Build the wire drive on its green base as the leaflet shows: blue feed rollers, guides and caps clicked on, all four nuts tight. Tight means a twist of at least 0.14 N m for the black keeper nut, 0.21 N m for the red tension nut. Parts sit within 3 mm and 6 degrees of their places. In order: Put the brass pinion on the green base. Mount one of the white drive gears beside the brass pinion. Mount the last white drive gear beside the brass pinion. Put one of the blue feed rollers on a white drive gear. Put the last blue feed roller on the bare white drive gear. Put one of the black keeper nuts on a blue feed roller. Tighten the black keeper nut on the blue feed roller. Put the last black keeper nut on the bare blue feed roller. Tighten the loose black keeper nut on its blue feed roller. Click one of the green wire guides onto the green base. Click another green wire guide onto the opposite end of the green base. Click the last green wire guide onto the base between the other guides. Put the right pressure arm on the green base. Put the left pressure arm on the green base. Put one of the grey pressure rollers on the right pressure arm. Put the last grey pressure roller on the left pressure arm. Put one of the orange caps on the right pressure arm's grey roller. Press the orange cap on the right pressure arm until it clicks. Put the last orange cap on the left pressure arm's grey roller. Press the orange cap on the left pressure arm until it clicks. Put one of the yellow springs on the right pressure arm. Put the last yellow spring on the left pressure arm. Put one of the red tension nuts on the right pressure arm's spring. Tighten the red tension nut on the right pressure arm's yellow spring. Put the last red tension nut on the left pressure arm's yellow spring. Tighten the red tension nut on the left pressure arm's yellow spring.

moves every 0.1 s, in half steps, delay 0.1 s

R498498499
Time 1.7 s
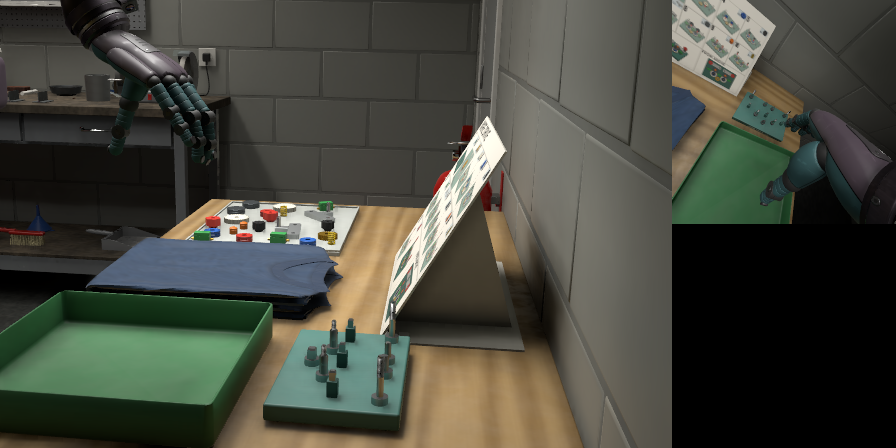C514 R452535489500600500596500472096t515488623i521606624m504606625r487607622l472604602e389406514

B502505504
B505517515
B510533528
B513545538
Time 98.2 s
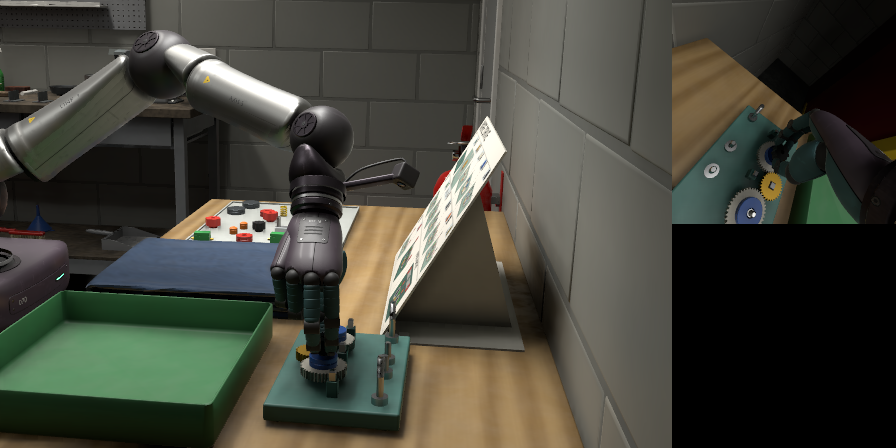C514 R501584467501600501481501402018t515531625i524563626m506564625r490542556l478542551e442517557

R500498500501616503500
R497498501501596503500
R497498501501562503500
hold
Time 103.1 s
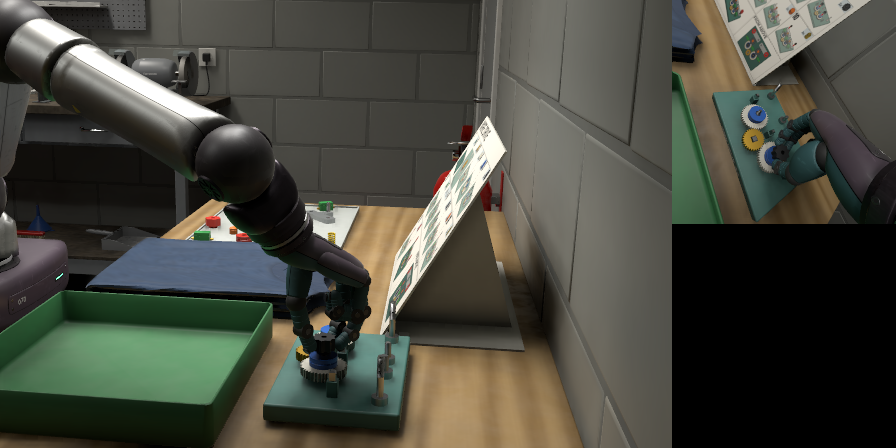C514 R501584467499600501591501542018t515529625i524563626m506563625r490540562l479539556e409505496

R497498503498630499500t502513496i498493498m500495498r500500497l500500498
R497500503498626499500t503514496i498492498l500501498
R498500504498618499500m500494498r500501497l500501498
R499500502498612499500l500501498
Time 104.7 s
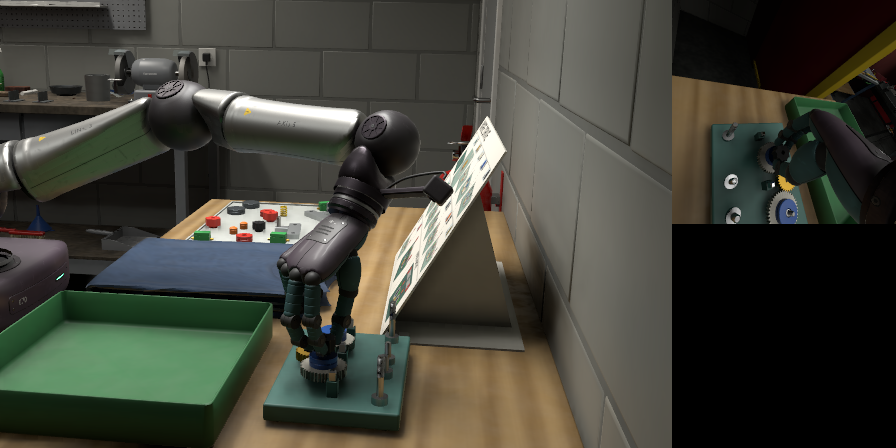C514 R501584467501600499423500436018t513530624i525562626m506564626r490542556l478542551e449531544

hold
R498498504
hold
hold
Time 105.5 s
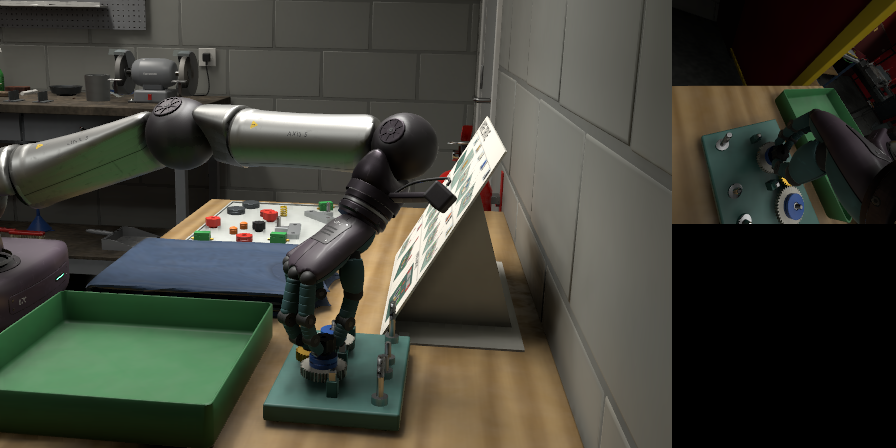C514 R501584467500600500416500446019t515530624i525563626m507564625r490543556l478542551e450537534

R498498504500416500500t500495500i500504500m500505500
R497498501500392500500t500493500i500508499m500507499r500498503l501498503
R495498502500376500500t500496500i499506499m500506499r500499503l500499503e451406601
R495498502500370500500t500498500i499504500m500503500r500498507l500499504
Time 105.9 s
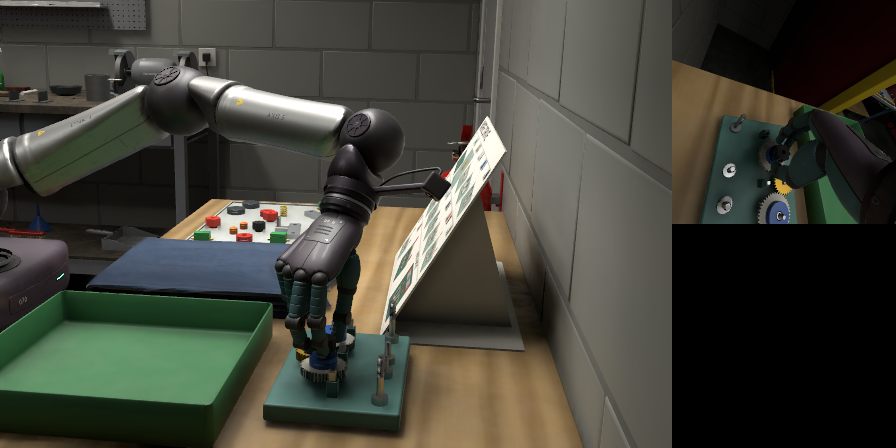C514 R501584467501600501451501413031t515524624i525569625m507570625r490542558l478541552e447527550

R495500502497368501500i499500500m500500501r500500504l500499502
R495500502497368501500l501498504
R493502501498370499500m500499500r500500502
R494502499498372499500r500500502l501499504
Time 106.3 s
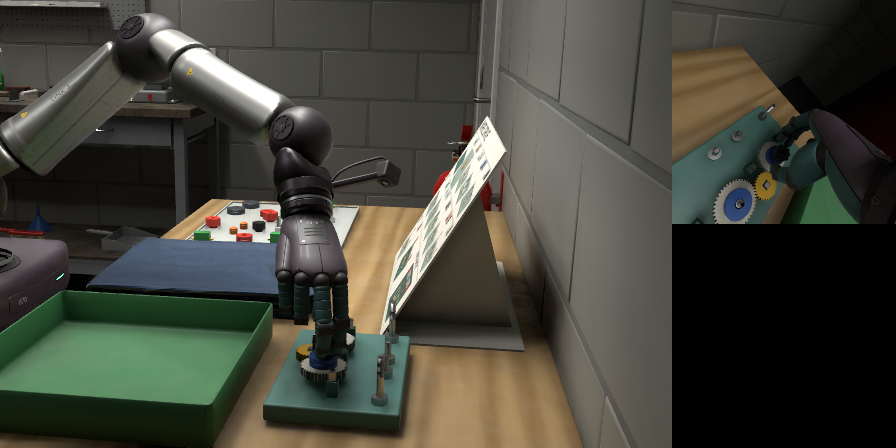C514 R501585467499600501524501403033t515523624i524571625m507571626r490541562l478539557e436508556

R496498500499380497500r500500502l500500502
R499494502499386497500r500500502
R500492500499390497500
R500492500499388497500r500499501
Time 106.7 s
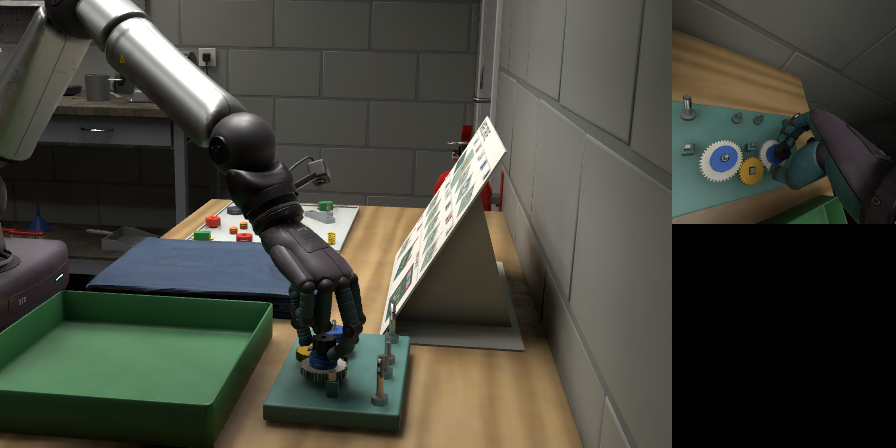C514 R500585467498600501581502441033t515523624i524571625m507571625r490541565l478539559e419493534

R499492497500386496500
R498492499502378496500
R499492497502372496500
R499494497503368497500
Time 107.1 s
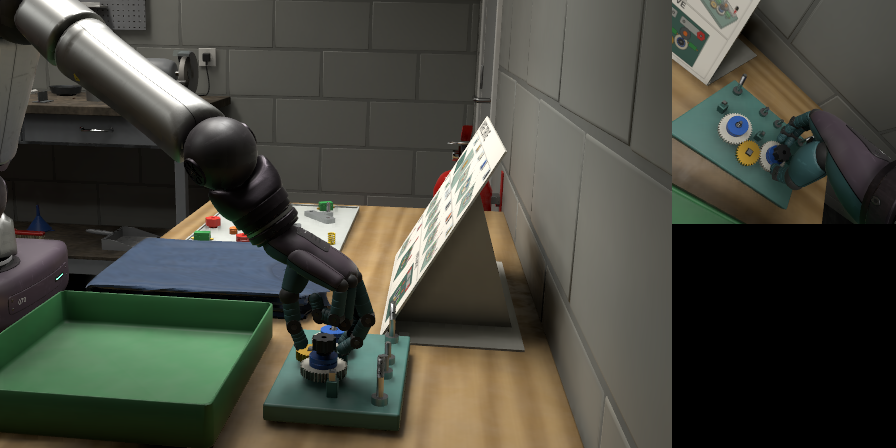C514 R500585467498600499600502504033t515523624i524571625m507571625r490540566l478539559e408494510

R499496497503372497500e534600408
R496498498503384497500
R496498500503402499500
R496500500503436499500
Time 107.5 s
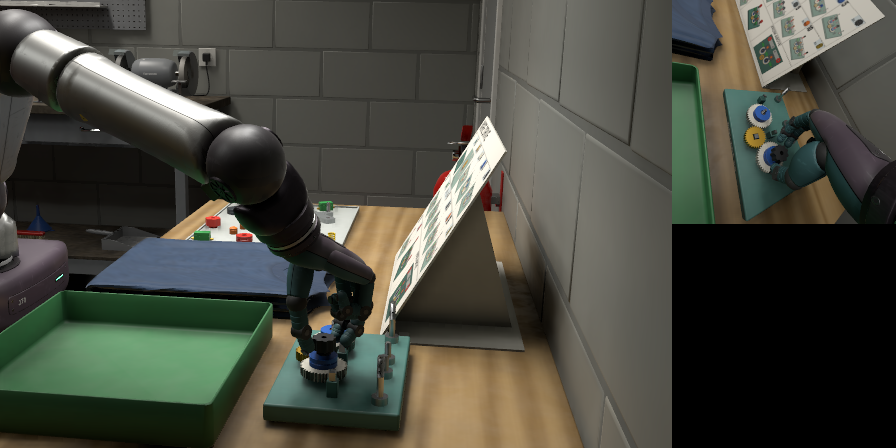C514 R501584467500600499573501568033t515523624i524571625m507571625r490540566l478539559e411509494

hold
hold
hold
hold
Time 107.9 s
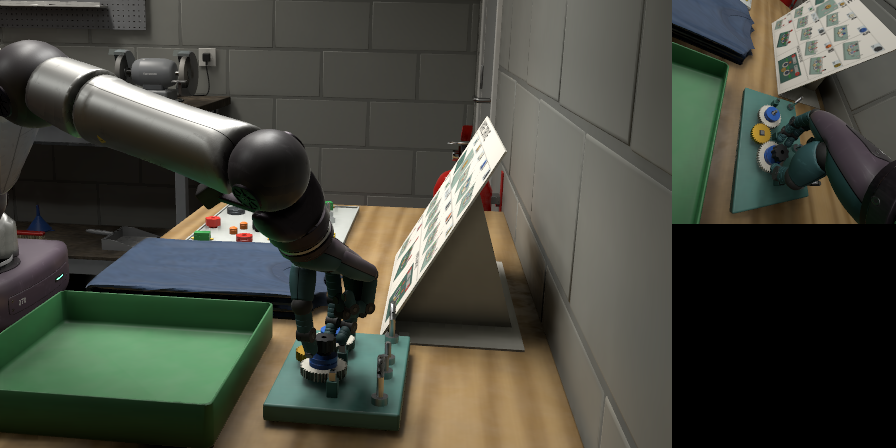C514 R501584466500600500558500582033t515523624i524571625m507571625r490540566l478539559e416517490

hold
Rm500499500
Rt500504500i500496500m500495500
hold
R497498501498502499500t500504500m500495500
R497498501498504499500t500504500i500496500m500495500
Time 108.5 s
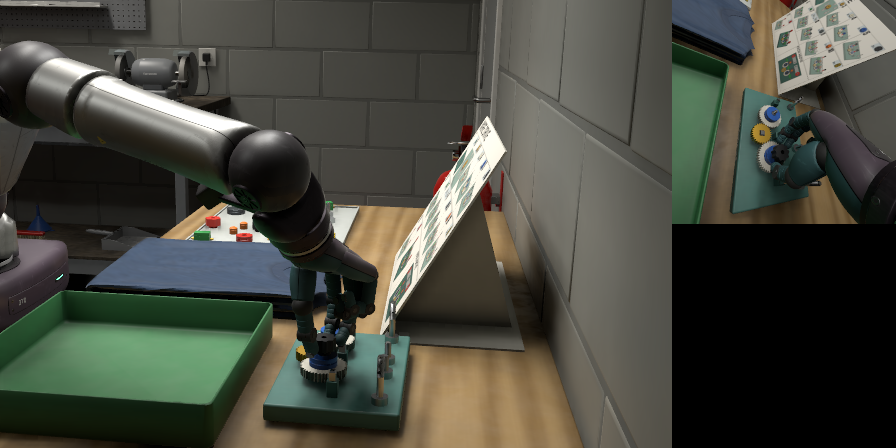C514 R501584466500600500558500582027t515525624i524568625m506567625r490540566l478539559e416518490

R497498501500508500500m500495500
R497498501500514500500t500503500i500496500m500499500
R497498501500530500500t500499500i500496500
R497498501500550500500t500501500i500501500m500498499
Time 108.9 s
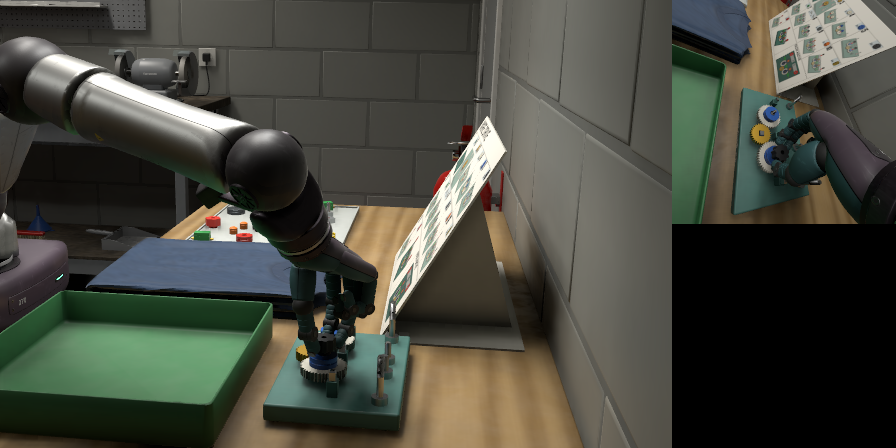C514 R501584467500600500561500579021t515528624i524564625m507564626r490540566l478539559e415516491

R498498504500580500500t501505498i500499499m500495498r500500499
R498498504500604500500t501510498i499497499m499493498r500500497l501500497
R497498503498622499500t501510498i499495499
R497496503498628499500t502511497r500500497l501501497
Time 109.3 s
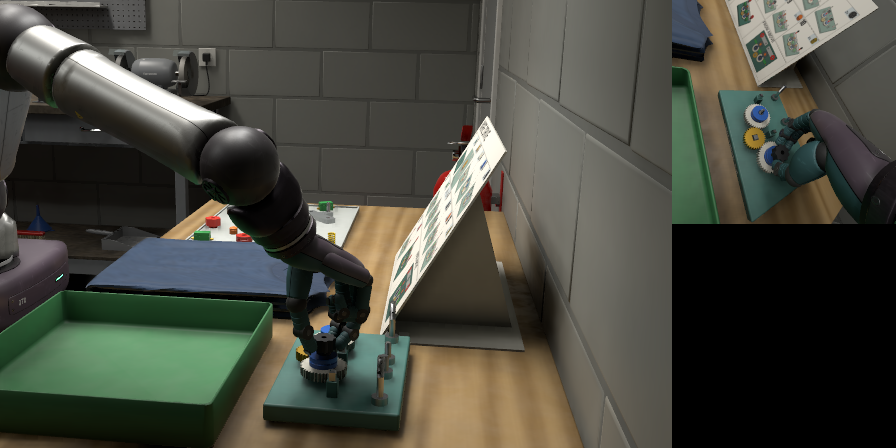C514 R501585467499600500587500550020t515529624i524564625m507563625r490540565l478539559e409505496

R497498503498626499500t502512497i499495499m500494498r500500497l501501497
R497498503498622499500t502511497
R498498504498616499500m500493497r500500497l500500498
R498498504498612499500i499494498r500501497l500500498
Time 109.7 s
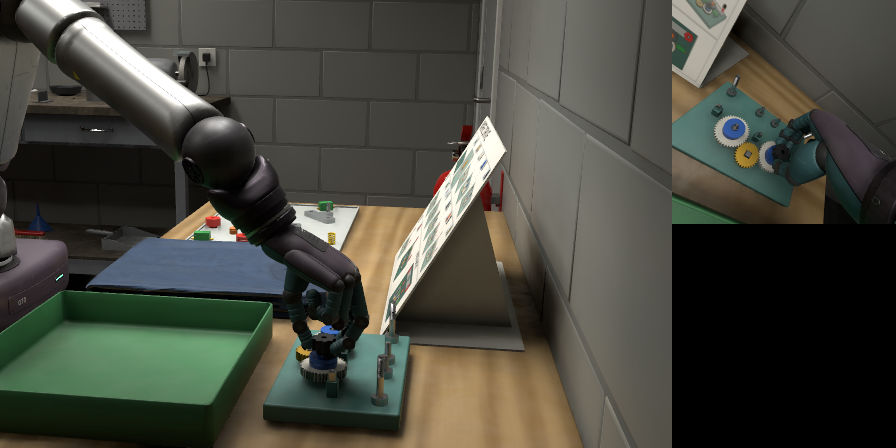C514 R500585467499600501598501479018t515530624i523564625m506563625r490540561l479540555e408493514

R498498504498610499500e593524664
R498498504497614501500
R501496503497618501500t501510497r500501498l500501498
R501496503497624501500
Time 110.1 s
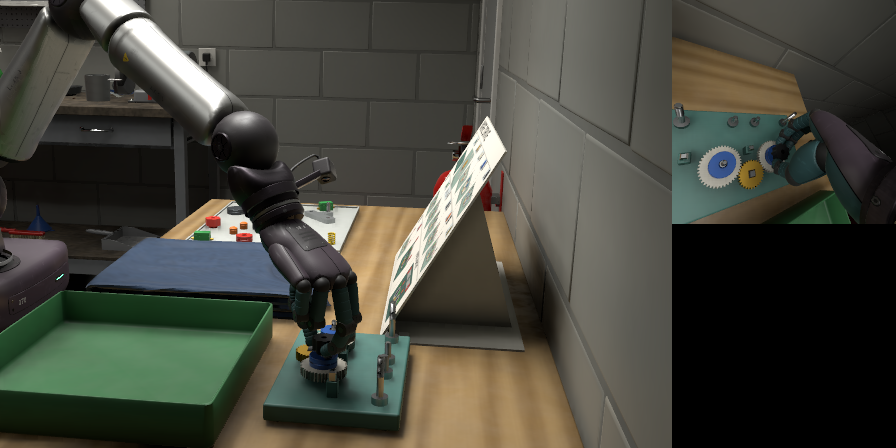C514 R500585467500600502565501424018t515531624i524564625m506563625r490541558l479540553e422495540

R501496503497628501500
R501496503497630503500t500511497m500494498r499501499l500501499
R501496503497630503500
R501496503499630502500
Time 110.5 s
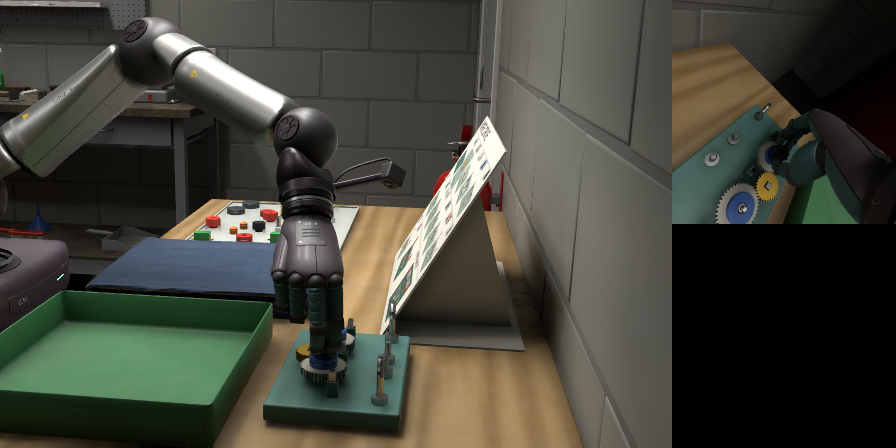C514 R500585467501600501497501400018t515530624i523564625m506562625r490542557l478541551e438512557

R501498503499626502500
R499498502501614503500
R499498502501594503500
R499498502502558501500
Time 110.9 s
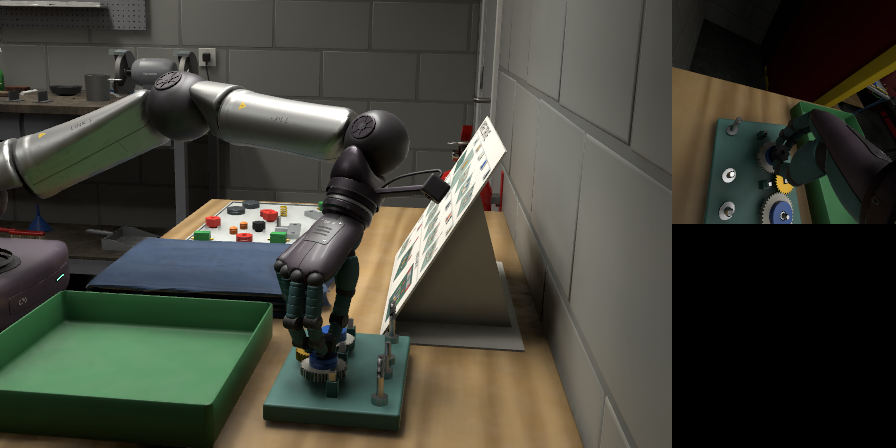C514 R501585467501600499431500428018t513530624i523564625m506563626r489542556l478542551e449530545

R499498502502528501500
hold
hold
hold
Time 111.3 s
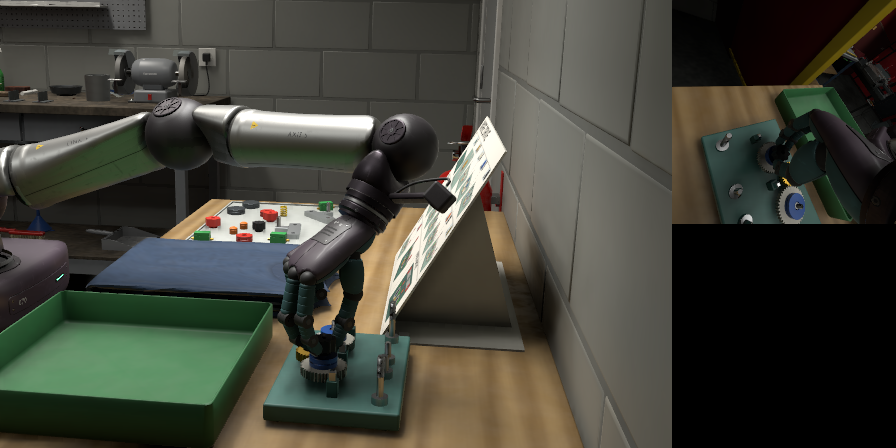C514 R501585467500600499414500448018t513530624i523564625m506563626r489542556l478542551e450537534

R498496504501496498500t503509498i499495499
R498496504501490498500t501504499i500498499m500497499
R499496502500472500500t500499500i500501500m500501500
R497498501500448500500t499497500i500502500m500503500
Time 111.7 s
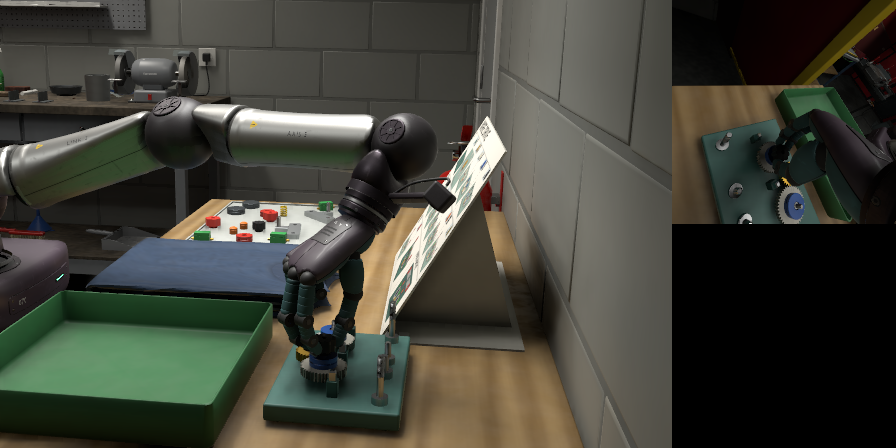C514 R501585467500600500415500447019t514530624i524564625m506563626r489542556l478542551e450536535

R497498501500418500500t499495500i500504500m500504500e484442605
R497498503500394500500t500494500i500506500m500507499r500498502l500499501
R495498502500380500500m500506499r500499504l501498505
R495498502500374500500t501497500i500502500m500504499l500499504
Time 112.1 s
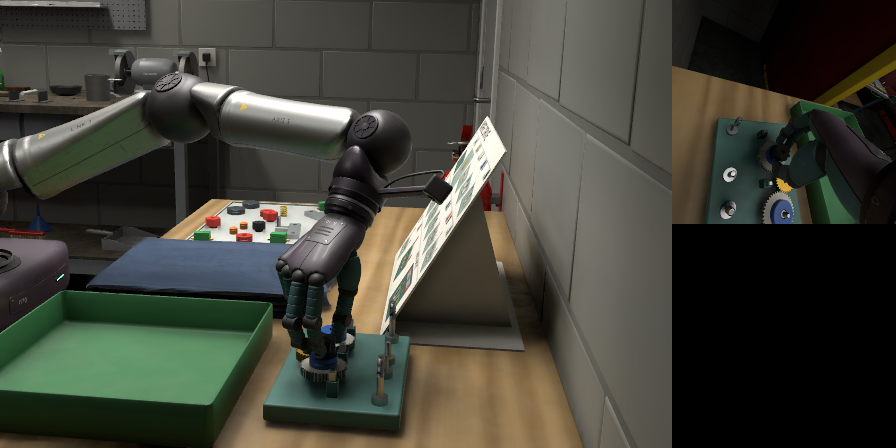C514 R501585467501600501443501418028t513526624i524568625m506568626r490542556l478541551e448527549

R493498501497372501500m500501500r500499506l500500505
R496500500498370499500m500499500l501499504
R496502500498370499500r500499505l501499504
R496502500498372499500r500500502
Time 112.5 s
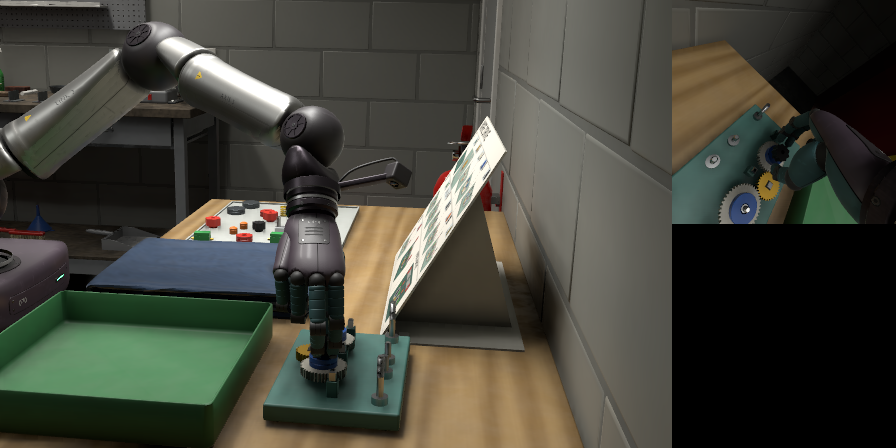C514 R501584467500600502512502401033t514523624i524571625m506572625r490540563l478540557e436509556

R496498500499378497500r500500502
R497494501497386497500
R498492499497390497500
R500492500499390497500
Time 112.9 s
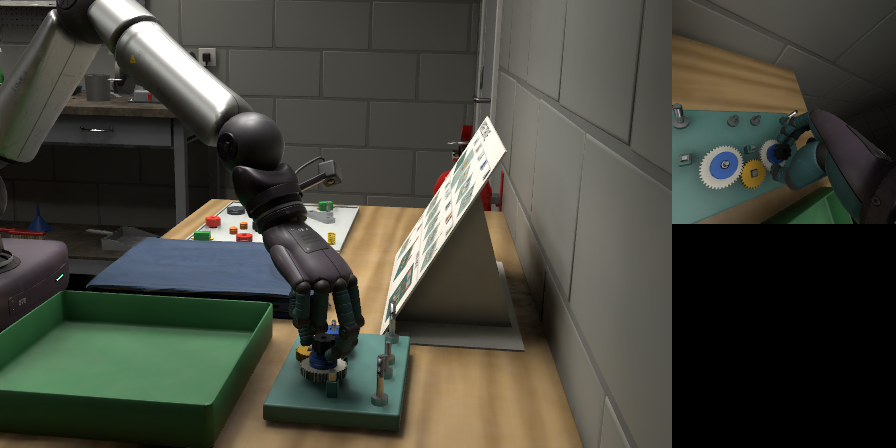C514 R500586467498600501574502433033t514523624i524570625m506571625r490540566l479539559e419493535

R501490498500386496500
R499490497502380496500e454538363
R499492497502376495500e478558377
R498494499502372496500
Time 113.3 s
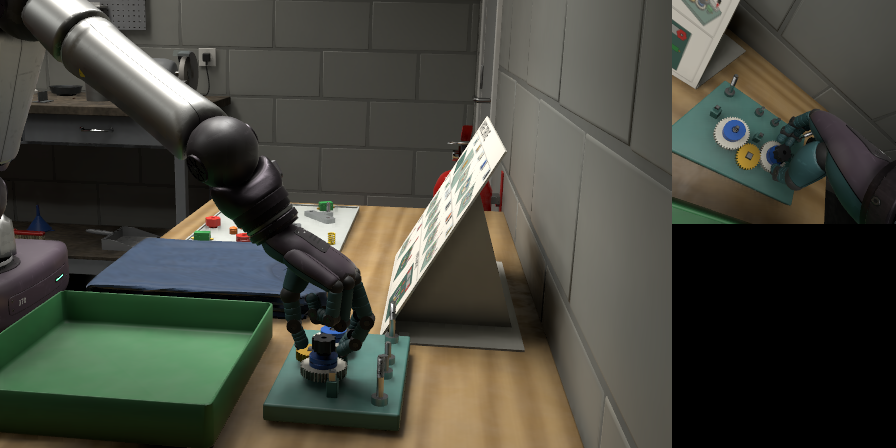C514 R500585467498600500600502491033t514523624i524570625m506571625r490540566l479539559e408494511

R498496499503370497500
R496498498503370499500
R495500496503376499500
R496500498503388499500
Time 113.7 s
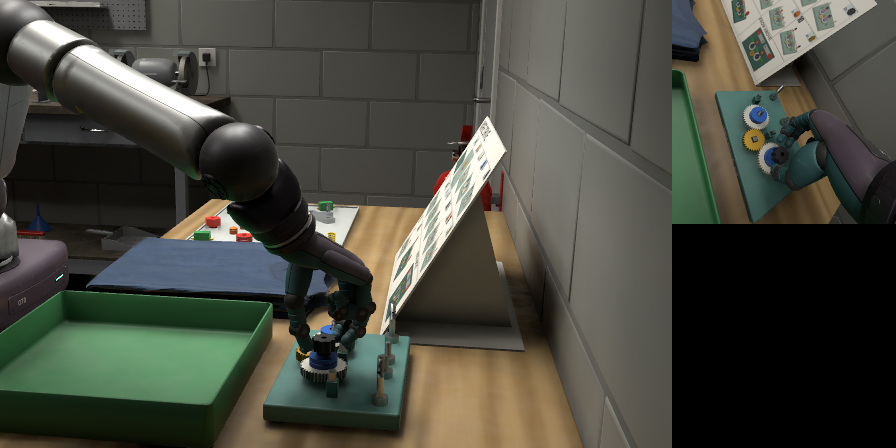C514 R501584467499600499579501561033t514523624i524570625m506571625r490540566l479539559e411508494

R496500500503412499500
R495500502502446501500
hold
hold
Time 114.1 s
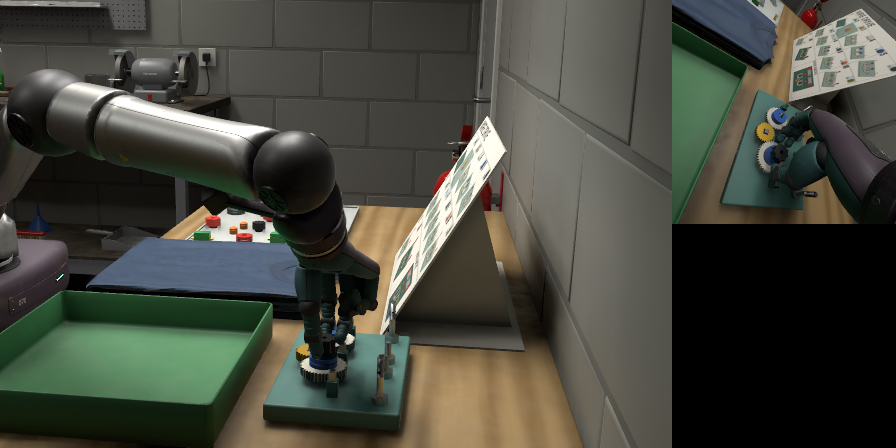C514 R501584466500600500536500593033t514523624i524570625m506571625r490540566l479539559e422526489

hold
hold
Rt501502500i500497500m500497500
Rt501504500i500496500m500496500
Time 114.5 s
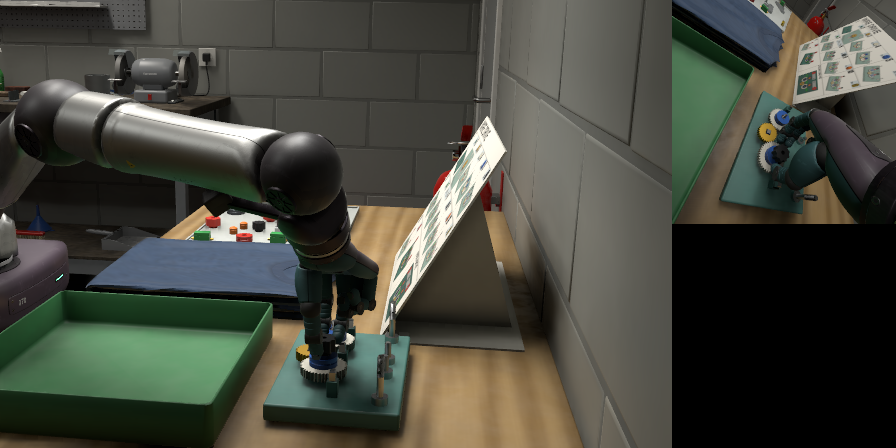C514 R500585467500600500533500594033t514523624i524570625m506571625r490540566l479539559e423528489

R500498500500502500500i500496500m500496500
R500498500500504500500t500503500i500496500m500496500
R497498501498508499500t500503500i500496500m500496500
R497498501498514499500i500496500m500496500
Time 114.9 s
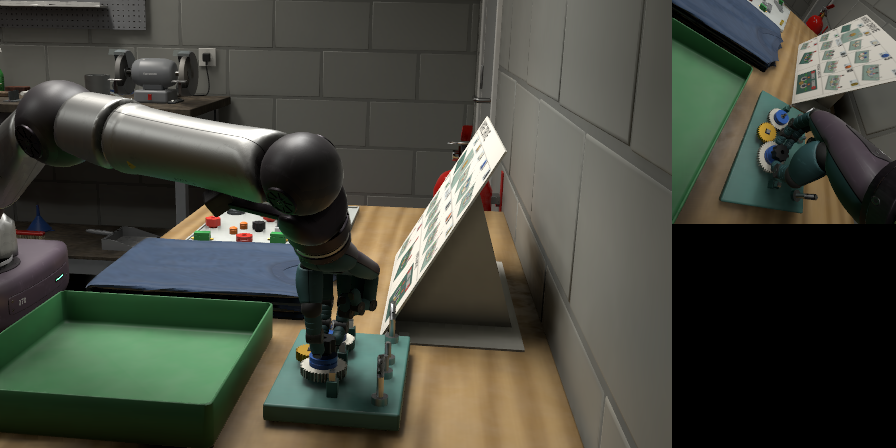C514 R501585466499600500534500594024t515527624i524565625m506566625r490540566l479539559e423528489

R497496501500530500500t500503500i500501500m500496500
R497498501500548500500t500503500i500501500m500496500
R497498501500578500500t500501500i499498500m500499500
R497498503498602499500t501505499i499495499m500498499r500500499l500500499
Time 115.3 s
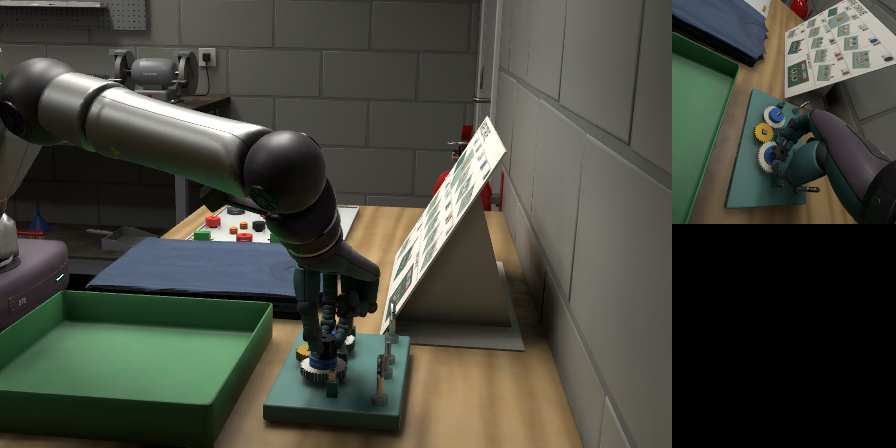C514 R501585466499600500552500586021t515528624i524566625m506563626r490540566l479539559e419522490

R497498503498618499500t502510497i499493498m500495497r500500497l501500497
R496498505499626497500t503512497
R496498505499628497500t503513497i499493499m500494498r500500497
R496498505499628497500t503512497r500500497l501501498
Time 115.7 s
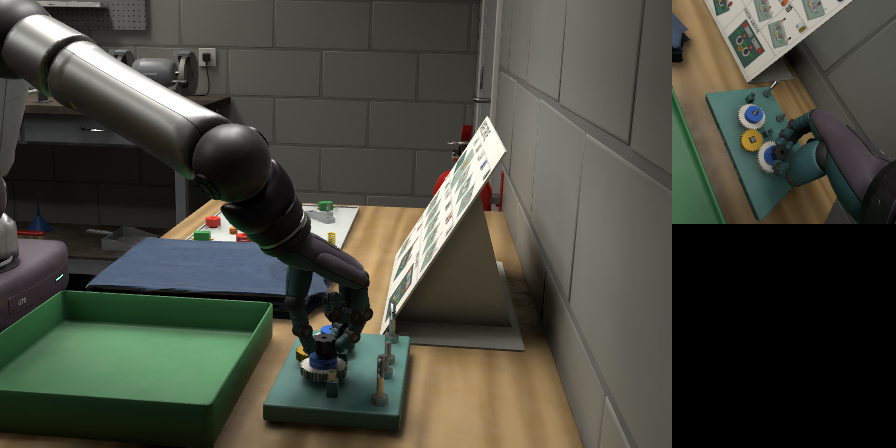C514 R501585466499600500594501535019t514529624i524563625m506563625r490540563l479539557e408504497

R496498505500622500500l501501498
R498500505500616500500i499493498r500500497l500500498
R498500505498610499500r500501497l500500498e568480648
R498500505498608499500
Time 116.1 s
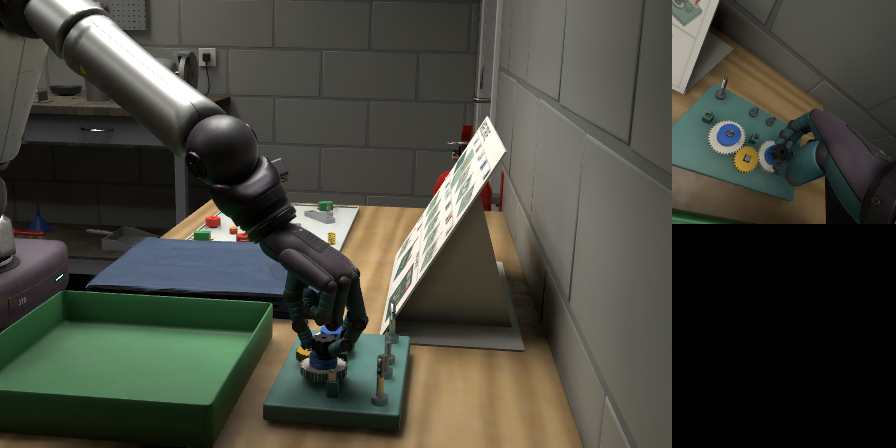C514 R500585466499600501594501465018t514530624i524563626m506563625r490540560l479540554e409493516

R500500504498610499500t504511497r500501497l500501498
R500500504497616501500
R502498505497622501500
R502496505497624503500r500501499l500501499
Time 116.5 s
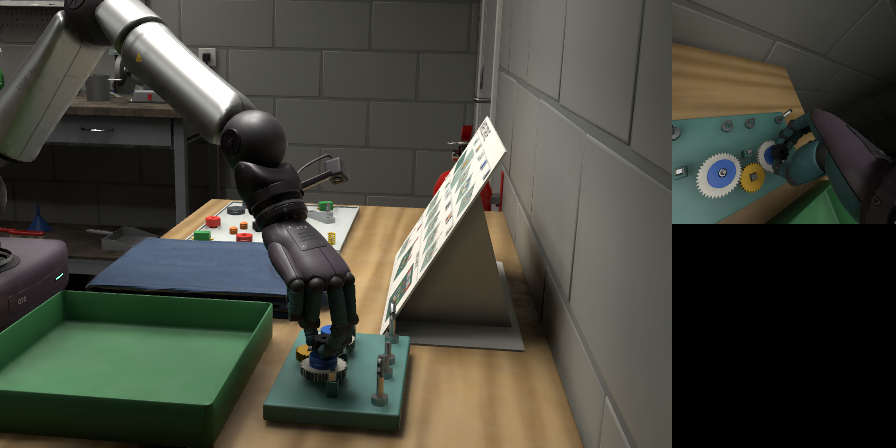C514 R500585466500600502554502416018t515530624i524564626m506562625r490541557l478541552e423495541

R502496505497626501500
R503496503497628503500
R503498503497628501500r500502499
R504498502499628502500
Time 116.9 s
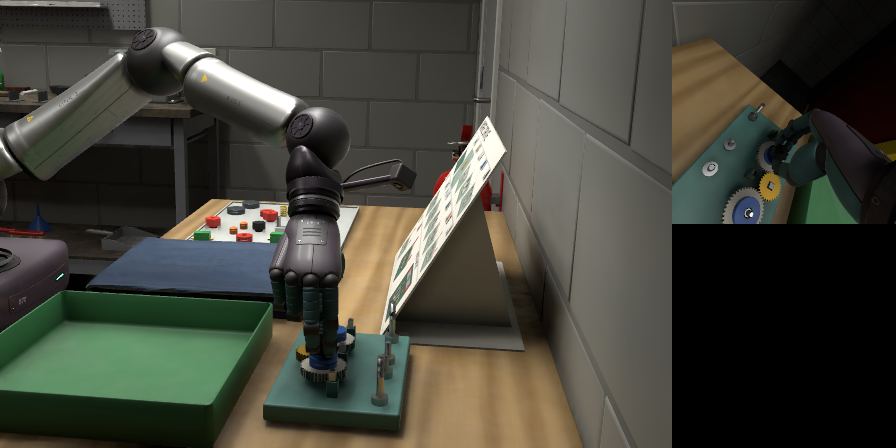C514 R500585467501600501483501401018t515529624i524563626m506562625r490542557l478542551e439513557

R504498502499622502500
R504498502499610502500
R502498501501586503500
R499498502502554501500
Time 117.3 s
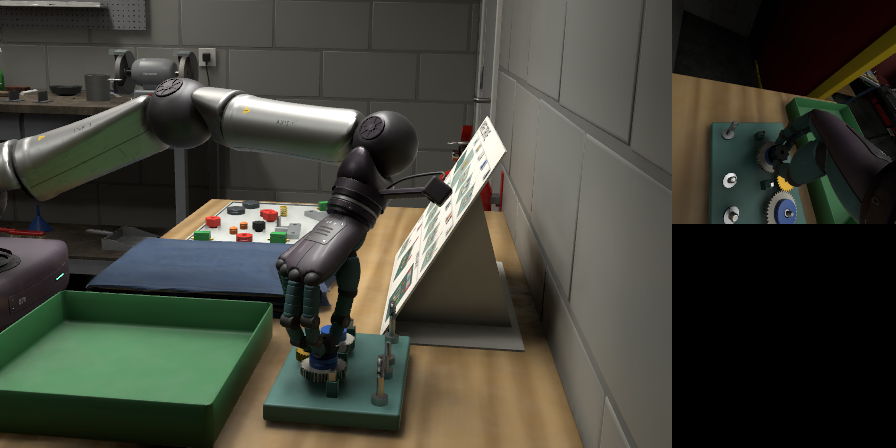C514 R501585467501600499424500435019t513530624i524563626m506563626r490543556l478542551e449531544

hold
R499498502
hold
hold
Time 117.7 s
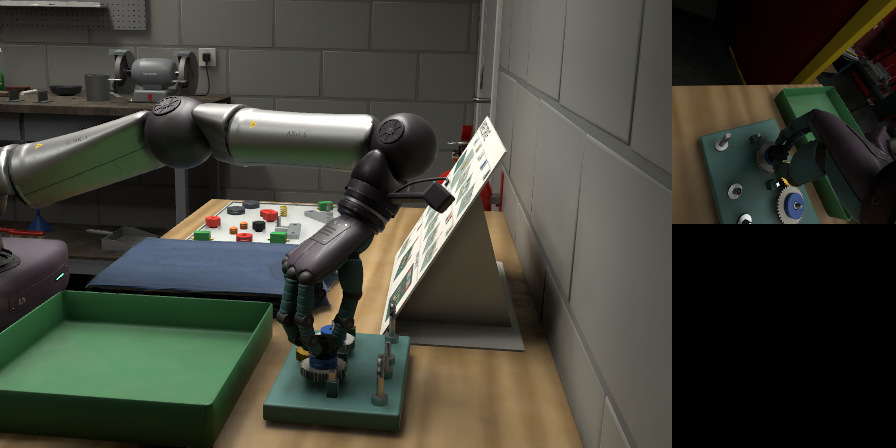C514 R501585467500600500414500448019t514530624i524563626m506563625r490543556l478542551e450536534

R500498500500496500500t503507499i499496499m500496499
R500498500500490500500t501501500i500499500m500499500
R501498503500472500500t500498500i500502500m500502500
R501498503500448500500t500497500i500504500m500504500
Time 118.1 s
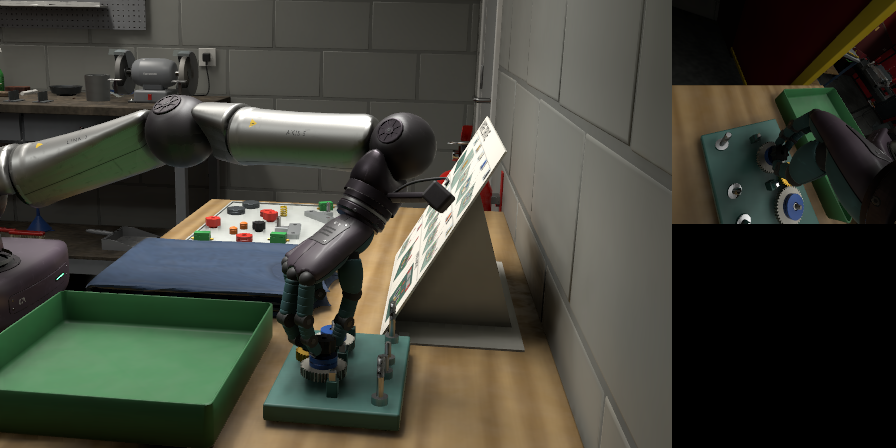C514 R501585467500600500416500446020t513529624i524564626m506563626r490543556l478542551e450536535

R499498502500418500500t501494500i500508500m500508500r500499501l500499501e485444607
R497498503500394500500t501495500i500507499m500507499r500499502l500500503
R497498503497380501500t501497500i500504499m500504499r500498506l500499503
R496498505497374501500m500501500r500499504l501498506
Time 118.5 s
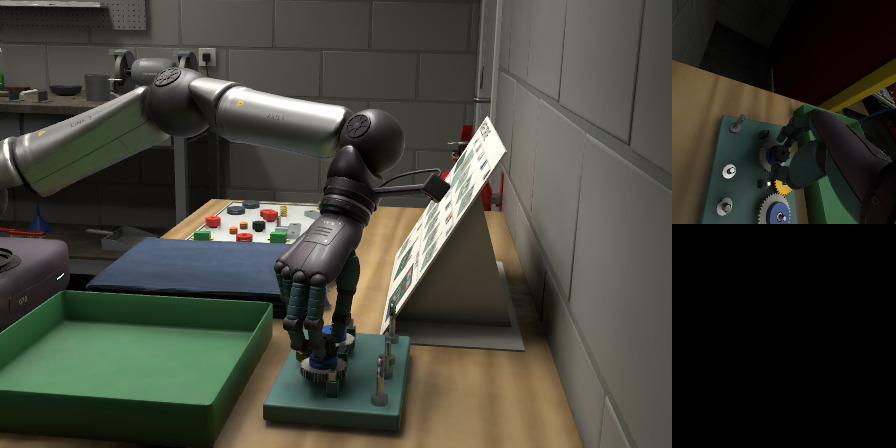C514 R501585467501600501450501414033t514523624i524571625m506571625r490542557l478541553e448527549

R497500503497372501500i500499500r500499506
R497500503498372499500m500499500r500499505l500500503
R495502502498372499500l500500502
R497500501498376499500
